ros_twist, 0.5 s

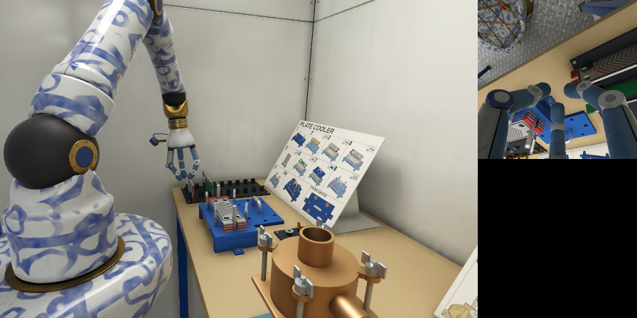R 399 321 959, 4 -14 -99, 97 24 1, 20, tips 0 -18 146, 15 9 146, -15 9 146. Base. Camera 53 -462 1232, 56 79 -25, 82 -57 2

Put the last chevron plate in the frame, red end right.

twist: {linear: {x: 0.102, y: 0.138, z: -0.024}, angular: {x: 0.61, y: 0.01, z: -0.89}}
gripper: {position: 0.020}
thumb: {thumb_x: 0.000, thumb_y: 0.000, thumb_z: 0.000}
index: {index_x: 0.000, index_y: 0.000, index_z: 0.000}
middle: {middle_x: 0.000, middle_y: 0.000, middle_z: 0.000}
cmd_vel: {linear: {x: 0.000, y: 0.000}, angular: {z: 0.000}}
